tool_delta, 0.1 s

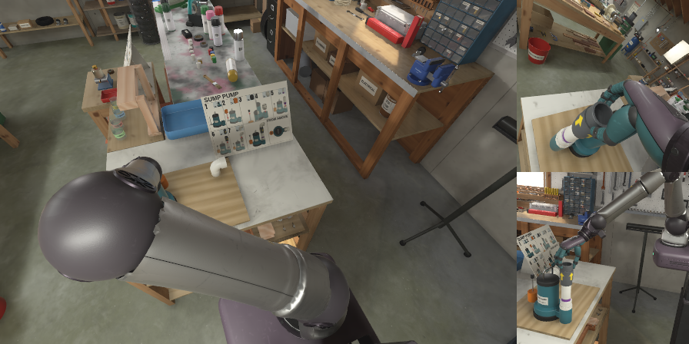R -404 622 383, -17 98 7, -88 -18 44, 44, tips 15 16 124, 23 75 125, 6 75 125, -10 43 56, -22 41 51. Base. Camera 1764, 0 79 61, 100 0 0

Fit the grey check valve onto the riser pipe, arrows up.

R500498506501499500486t505547482i497475493m500476491r500500500l501499501 B500500500
